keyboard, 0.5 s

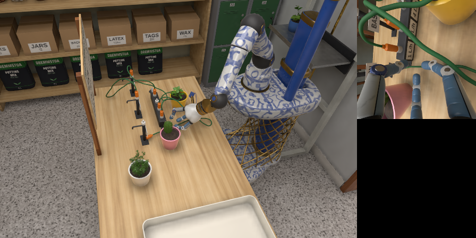R 34 912 883, -67 72 18, 70 69 -17, 31, tips 0 -28 147, 18 10 147, -18 11 146. Base. Camera 953, 3 71 70, 100 -5 0

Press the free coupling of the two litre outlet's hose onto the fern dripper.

> a6 f21 w5
